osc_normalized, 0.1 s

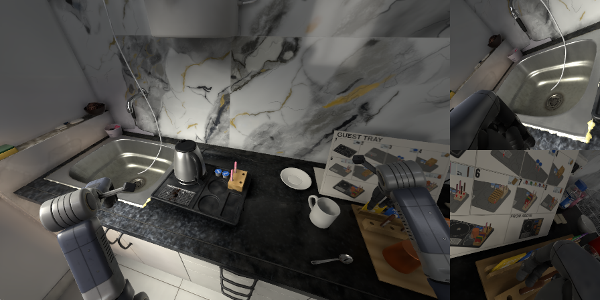R 462 -515 983, 1 -1 -100, 38 -92 1, 29, tips 15 25 124, 24 69 125, 6 69 125, -10 40 66, -22 39 60. L 442 394 1007, 21 13 -97, -83 -50 -25, 0, tips 21 -44 80, 17 -48 125, 6 -44 74, -10 -40 66, -22 -39 60. Base. Camera 120 2 1473, 80 2 -61, 3 -100 0

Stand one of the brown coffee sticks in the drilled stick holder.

[-0.037, -0.107, -0.004, 0.003, 0.008, -0.057, 0.38, 0.000, 0.000, 0.000, 0.000, 0.000, 0.000, 0.000, 0.000, 0.000, 0.000, 0.000, 0.000, 0.000, 0.000, 0.000, 0.000, 0.000, 0.000, 0.000, 0.000, 0.000, 1.00, 0.000, 0.000, 0.000, 0.000, 0.000, 0.000, 0.000, 0.000, 0.000, 0.000, 0.000, 0.000, 0.000, 0.000, 0.000, 0.000, 0.000, 0.000]
